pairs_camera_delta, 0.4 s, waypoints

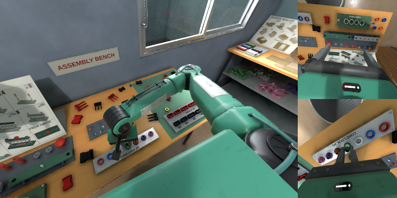R -101 208 521, 0 68 73, -98 14 -12, 18. L -503 151 245, 0 68 73, -91 31 -28, 110. Base. Camera 570, 0 -68 -74

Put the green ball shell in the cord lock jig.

R: position x=+0 y=+6 z=+8 grip=-2 | L: position x=+0 y=+0 z=+0 | base forward=+0 left=+0 turn_left=+0.0
